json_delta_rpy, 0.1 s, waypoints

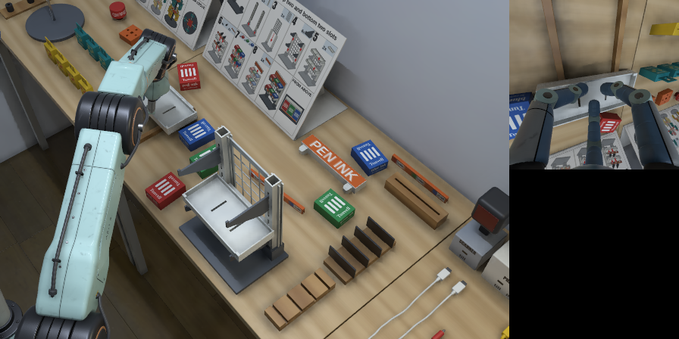R 477 560 933, 1 37 -93, 50 80 33, 21, tips 0 -18 147, 16 9 146, -16 9 147. Base. Camera -14 -486 2062, 39 48 -79, 77 -64 -1

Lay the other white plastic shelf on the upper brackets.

{"arm": {"position": {"x": -0.3, "y": 2.8, "z": -6.0}, "rotation": {"roll": 0.2, "pitch": -0.2, "yaw": -0.1}, "thumb": {"thumb_x": 0.0, "thumb_y": 0.1, "thumb_z": 0.0}, "index": {"index_x": 1.1, "index_y": 0.0, "index_z": -0.1}, "middle": {"middle_x": -0.3, "middle_y": -0.5, "middle_z": -0.2}}, "base": {"forward": 0.1, "left": 0.4, "turn_left": 0.0}}
